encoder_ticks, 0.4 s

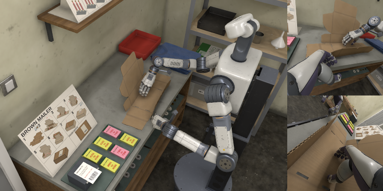R joints 36 16 -41 80 64 -73 -67, 550 -26 17, 18 4 -98, -11 99 2, 71, tips 13 4 124, 20 88 125, 4 91 125, -13 93 121, -27 91 108. L joints -33 19 11 127 66 -53 8, 336 173 50, 2 -76 -65, -100 -2 -1, 40, tips 15 -21 124, 21 -75 125, 4 -76 125, -12 -77 122, -27 -79 109. Torso joints 791. Base. Camera -47 1267 1346, 31 -65 -69, -88 -48 5
2461,2236,1582,2954,2779,1220,1285,71,13,4,124,20,88,125,4,91,125,-13,93,121,-27,91,108,1668,2265,2171,3496,2804,1445,2140,40,15,-21,124,21,-75,125,4,-76,125,-12,-77,122,-27,-79,109,791,0,0,2048

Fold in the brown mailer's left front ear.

2458,2229,1572,2923,2766,1230,1274,73,15,3,124,21,91,126,4,91,125,-12,92,121,-27,93,107,1657,2236,2176,3493,2790,1467,2163,43,15,-18,124,21,-75,125,4,-76,125,-12,-77,122,-27,-79,109,790,0,0,2048
